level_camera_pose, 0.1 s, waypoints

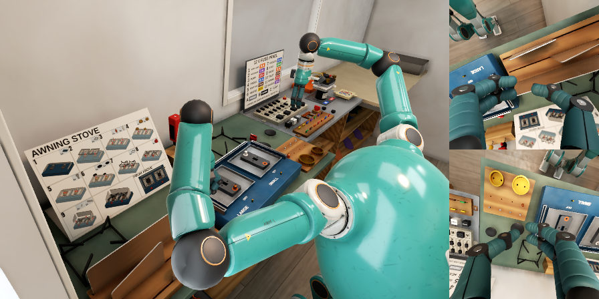R 312 477 1072, -1 100 0, -42 0 -91, 9, tips 0 -16 143, 12 10 145, -12 10 145. L -47 528 572, 0 100 0, -90 0 -43, 20, tips 0 19 129, 12 -18 131, -12 -18 131. Base. Camera 752, 3 55 83, 100 -5 0
R578619518499600500458500409009t500500500i500500500m500500500 L488632393500600500410500457020t500500500i500500500m500500500 B500500500

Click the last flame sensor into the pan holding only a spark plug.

R578633518499600499461499408011t500497503i500507502m500507502 L488632393500600500410500457021 B500499500
